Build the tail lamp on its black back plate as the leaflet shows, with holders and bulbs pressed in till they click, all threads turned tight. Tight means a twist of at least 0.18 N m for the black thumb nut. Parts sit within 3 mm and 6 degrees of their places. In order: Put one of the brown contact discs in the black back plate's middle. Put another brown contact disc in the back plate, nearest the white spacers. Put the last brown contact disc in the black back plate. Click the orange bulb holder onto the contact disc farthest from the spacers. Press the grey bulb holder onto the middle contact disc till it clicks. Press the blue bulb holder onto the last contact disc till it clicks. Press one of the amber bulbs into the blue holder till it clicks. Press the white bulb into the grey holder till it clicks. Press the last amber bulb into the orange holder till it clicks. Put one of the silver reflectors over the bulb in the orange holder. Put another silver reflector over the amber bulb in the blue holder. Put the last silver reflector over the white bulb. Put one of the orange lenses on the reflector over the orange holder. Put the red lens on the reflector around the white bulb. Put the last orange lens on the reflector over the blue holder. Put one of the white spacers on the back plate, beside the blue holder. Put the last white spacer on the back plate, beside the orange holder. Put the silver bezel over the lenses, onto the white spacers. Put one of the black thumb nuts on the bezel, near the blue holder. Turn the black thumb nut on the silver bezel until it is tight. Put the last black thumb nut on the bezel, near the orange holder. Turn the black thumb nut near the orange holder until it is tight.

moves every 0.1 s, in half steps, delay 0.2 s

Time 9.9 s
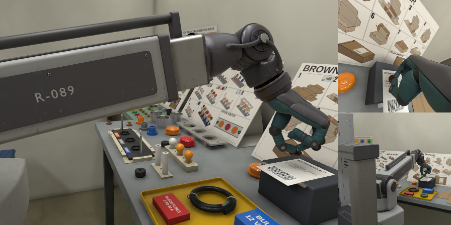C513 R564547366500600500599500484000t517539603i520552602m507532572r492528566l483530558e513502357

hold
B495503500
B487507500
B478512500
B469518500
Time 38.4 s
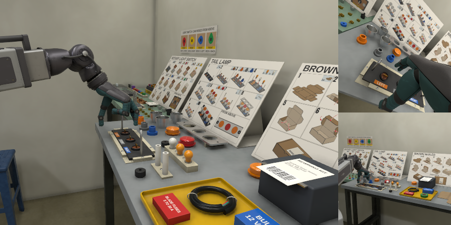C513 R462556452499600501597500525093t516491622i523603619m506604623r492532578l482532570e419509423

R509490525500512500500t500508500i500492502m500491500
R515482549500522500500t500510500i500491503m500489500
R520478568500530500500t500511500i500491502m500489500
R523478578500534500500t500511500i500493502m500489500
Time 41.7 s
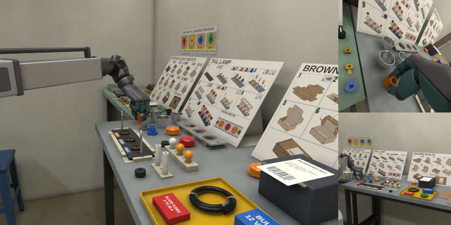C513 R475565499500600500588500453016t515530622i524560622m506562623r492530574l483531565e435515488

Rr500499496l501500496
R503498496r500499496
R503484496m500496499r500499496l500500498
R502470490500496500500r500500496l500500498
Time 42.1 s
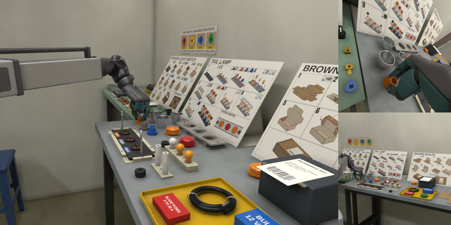C513 R475565499500600500588500453016t515529622i524560622m506562622r492529569l484530559e435515487

R500462466500484500500
R502462440500474500500r500500497
R504468423500468500500
R506478418500464500500t501512496i499494499m500494498r500500497
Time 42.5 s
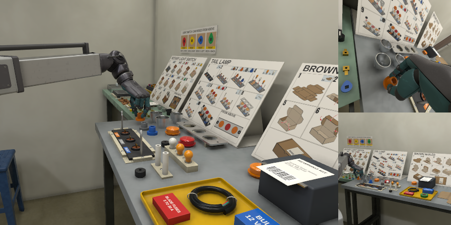C513 R475559494500600500592500461016t515530622i524560622m506562623r492529566l484531557e434509478

R504486418500462500500t501514496
R501490420500464500500i499493498m500493497
R492496421500464500500
R479502423500464500500
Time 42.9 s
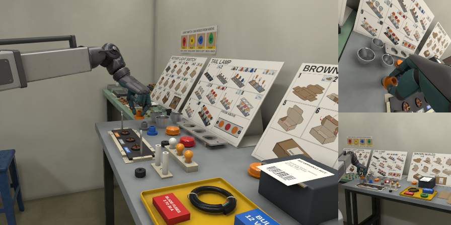C513 R476554477500600500599500487016t515530622i524560622m506562623r492529564l483531556e432506454

R465512430500466500500
R459520440500470500500
R469526462500480500500
R486528482500492500500
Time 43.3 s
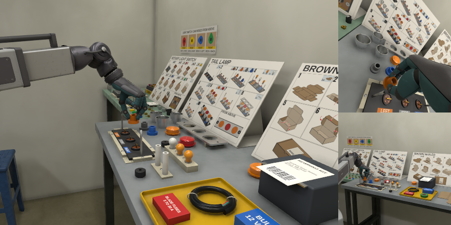C513 R470555461500600500599500514016t515530622i524560622m507561623r492529564l483531556e425508433

R497518495t502512496i498495499m499495498
Rt502510497i499496499m499496499
R502500499501500502500
Rt501510497i499494499
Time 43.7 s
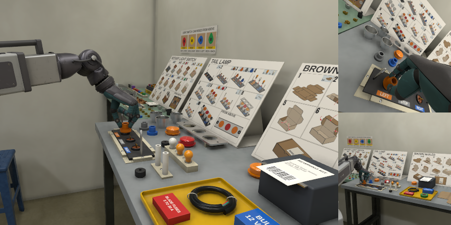C513 R467560458501600500598499521016t516530622i524561623m506562623r492529564l483531556e423512430

Rt500510497
Rt500512496m500495497
R500500496t501514495i499493498m500494497
R499502494m500493497
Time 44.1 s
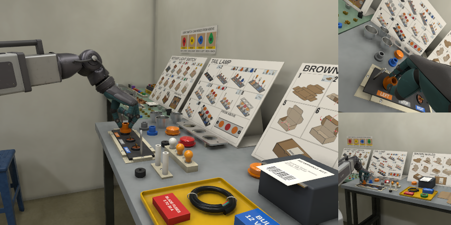C513 R467560458500600500598500521016t516530622i524560622m506562623r492529564l483531556e423512430

hold
R503502496i498492498
R503506496
R502510499
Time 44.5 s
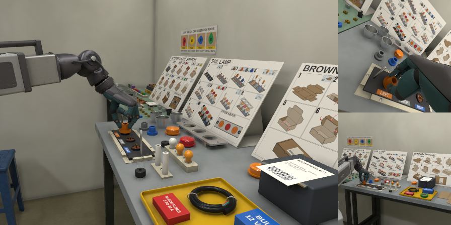C513 R466560457500600500598500521015t515530622i524560622m506562623r492529564l483531556e423512429

R502512499
R502514499t502515495i498491498m500492497
R502516499t502517494i498490497
R502518499t502519493i498489497m500491496
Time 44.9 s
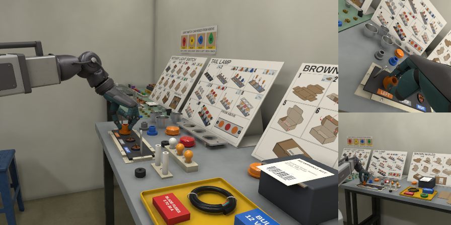C513 R466562457500600500598500521015t515530622i524560622m506561623r492529564l483531556e423513429

R503518496i498490497
R503518496
hold
hold
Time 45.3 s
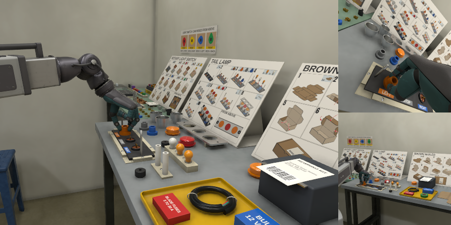C513 R466563457500600500598500521015t516530621i524560622m506561622r492529564l483531556e423514429

hold
R504510498t501510498i499495499m500496499r500500499
R503506496t500501500i500501500m500501500r499500500l499500500
R501504497t500499500r499500500l500500499
R501500497i500501500m500501500r500500499l501500500
R501498497i500501500m500501500r501500500l501500500
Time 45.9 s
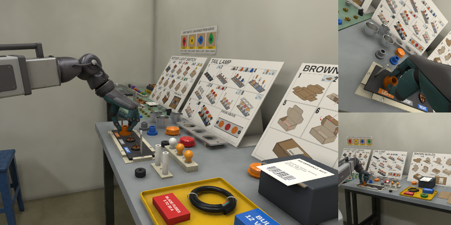C513 R466563457500600500598500521018t516529622i524562623m507562622r492528564l483531556e423514429

R502494499t500499500m500501500
R502482499t500495500i500506500m500506500r500500501l500500501
R504472498t499491500i500510500m500511500r499501505l500500508
R517470502500506500500t499493500l499500507
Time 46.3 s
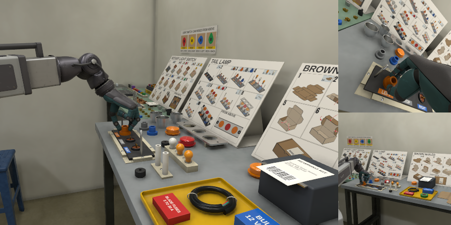C513 R466561457500600500598500521022t516527622i524564623m507564622r493528565l483531555e423513429

R532472510500514500500t499497500l499501510
R543480525500524500500i500502500r499502505
R543490538500532500500r499502505l500501504
R536496551500536500500r500501503l501501502
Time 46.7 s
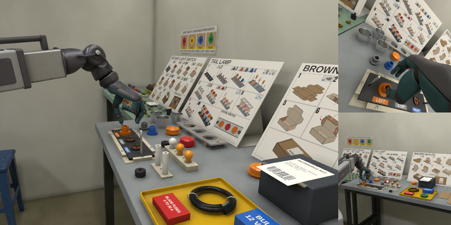C513 R472555460500600500599500510038t515520622i524573623m507574622r492530572l482531565e428508435

R526500558500538500500r500501503l501501502
R519506562500536500500r500500502l500501502
R517510557500532500500r500500502l500501502
R514512543500524500500l500501502
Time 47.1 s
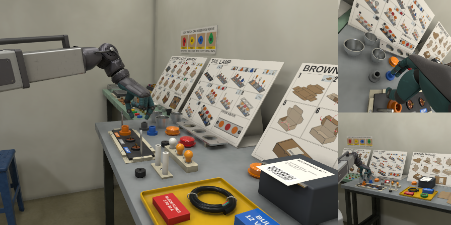C513 R478556473500600500598500482038t515520622i524573623m507574622r491532577l482532568e434507454

R510514524500516500500r500500501
R507510510
Rl500500501
hold
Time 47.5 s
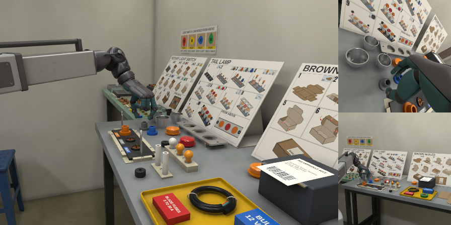C513 R480558479500600500595500469038t515520622i524573623m507574622r491531578l482533569e437509464

hold
R501510497t500503500i500497500m500498500
R501520497t500505500i500496500m500496500
R502526499i500496500
R502526499t500504500i500496500m500496500
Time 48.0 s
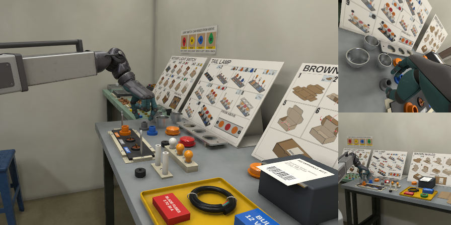C513 R480560479500600500595500470035t515522622i524572623m507573622r491531578l482532570e437511464

R502520499t500503500i500496500m500497500
R502512499t500503500i500496500m500497500
Rt500504500i500496500m500497501
Rt500504500i500496500m500497501
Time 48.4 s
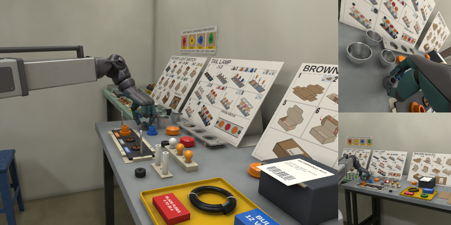C513 R480565479500600500595500470025t515527622i524567623m507568622r491531578l482532570e437515464

Rt500504500i500495499m500496500
Rt500501500i499495499m500495500
Rt500499500i499500500m500495500
Rt500502500m500499500
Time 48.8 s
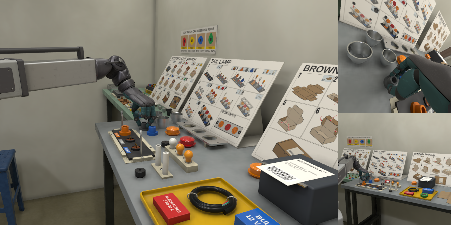C513 R480565479500600500595500470018t515530622i524562623m507564623r491531578l482532570e437515464

Rt501508498i499499500m500499499r500499498l501500500
Rt501513496i499496499m500497498r500499496l501499496
Rt501509497i500496499l502499496
Rt501509497i500495499m499495498r500499496l502499496
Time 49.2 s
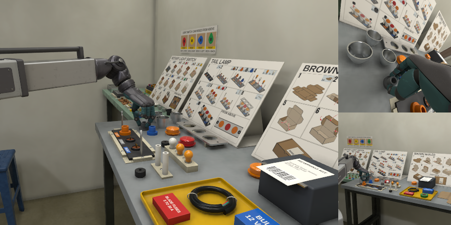C513 R480565479500600500595500470018t515530622i523563623m507563623r491531578l482532570e437515464

R501498497r500499496l502500496
R500486496r500499496l501499496
R499474489500496500500r500499496l501499496
R497468470500486500500r500499496l500499496
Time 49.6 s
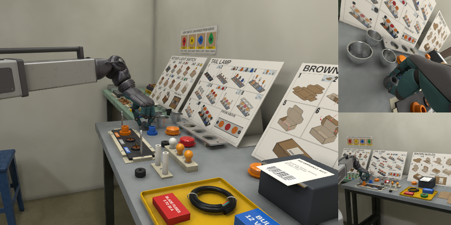C513 R480565479500600500595500470016t515531622i524563623m506563623r492530573l484531564e437514464

R492468447500474500500
R489472433500466500500i499495499m500495498r500499496l500500498
R491480428500464500500t501510497i499494499m500494498r500499496l500501498
R492486425500464500500t501511496i499493498m500493497r500500496
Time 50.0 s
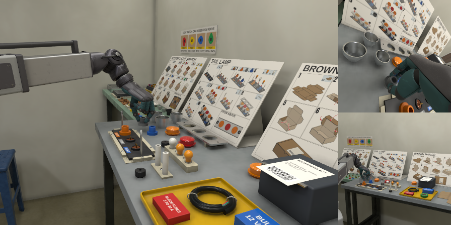C513 R479558471500600500599500483016t515531622i524563623m506563623r492529569l483530559e434509450

R490490426500464500500t501512496r500500497
R488496427500464500500r500500497
R488500427500464500500
R489506431501466502500r500501498
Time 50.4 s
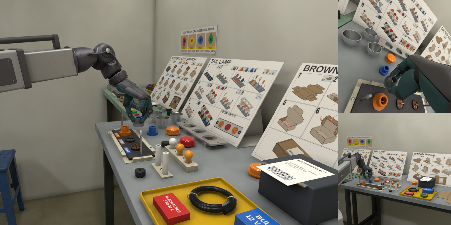C513 R476555455500600500599500512016t515531621i524562623m506562622r492528566l483531557e431508428

R489514440501470502500
R492522459500480500500
R496526480500492500500
R499516494
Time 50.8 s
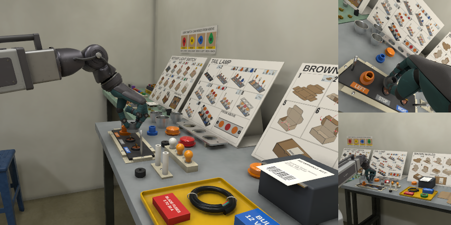C513 R474557442500600500594500535016t515531622i524562622m506562622r492529565l483531557e429510412

R501504497
R501500497500500500500
hold
R502500499t501515495i498493498m500493497
R502502499t501518494i498491498m500492497r500500498
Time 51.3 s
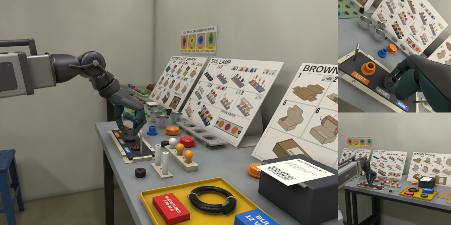C513 R473560440500600500593500537016t515531622i524562622m506562622r492529565l483531557e428512411

R502504499
R502506499m500491496
R501510497t501512496i499493498m500493497
R501512497
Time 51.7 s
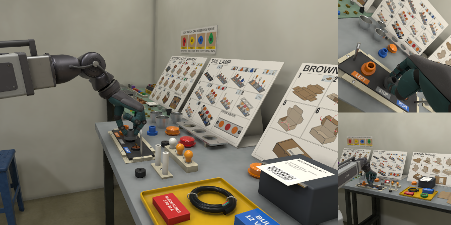C513 R473561440500600500593500537015t514532622i524562623m507563623r492529564l483531557e428513412

R502514499t502513495
R502514499t502516495i498492498m499492497
R502516499t503518494m499492497
R502518499t503519493i498491498
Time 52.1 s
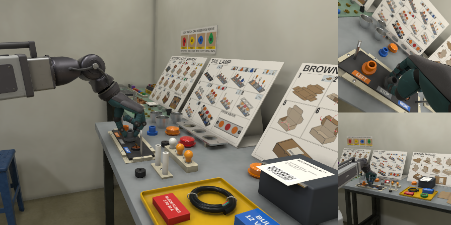C513 R473562440500600500593500537016t514531621i524562622m507562622r492529564l483531557e428514412

R502518499
hold
hold
R501510497t501510497i500496499m500496498r500500499
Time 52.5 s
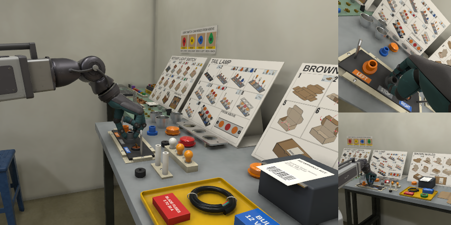C513 R473563440500600500593500537016t514531621i523562623m506562622r492529564l483531557e428515412

R501506497t500500501i500501500m501500500r500500501l500500501
R502502499t500499500m500501500r499500500l500500499
R502500499t500499500r500500499l500500499
R501498497t500499499i500501500m500501500r500500499l501500500
R501494497m500501500l500500501
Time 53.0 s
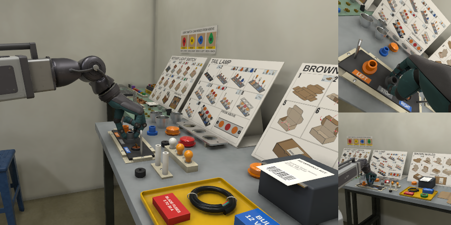C513 R473563441500600500593500537019t514529622i523564623m506564622r492529564l483531556e428514412

R501482497t500495500i500506500m500505500r500500501
R503470501500498500500t501492500i500509500m500509500r499501507l500500506
R510466510500492500500t501493501r499501506l500500509
R518466525500484500500l500499508
